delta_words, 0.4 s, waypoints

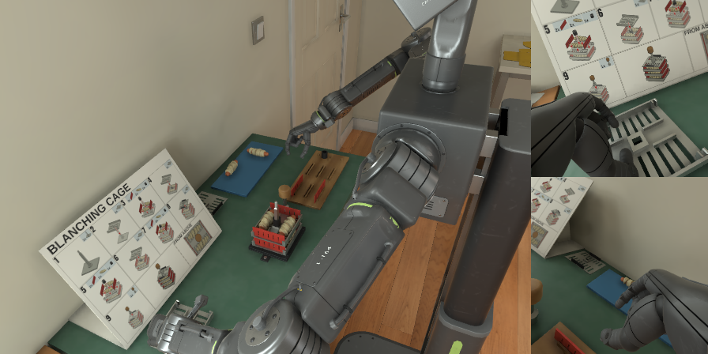R 61 723 1106, -21 93 -29, -95 -14 27, 19, tips 13 17 105, 13 62 106, 5 37 62, -8 34 55, -18 33 50. L -248 827 544, 16 91 39, 93 0 -37, 19, tips 14 -18 91, 14 -61 92, 5 -37 62, -8 -34 55, -18 -33 50. Base. Camera 855, -3 59 81, 100 5 0

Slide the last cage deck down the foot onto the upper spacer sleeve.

R right 0 open 1t500500500i500500500m500500500l500500500 L right 6 down 28 away 16 tipaway 0t500500500i500500500m500500500r500500500l500500500 B500500500
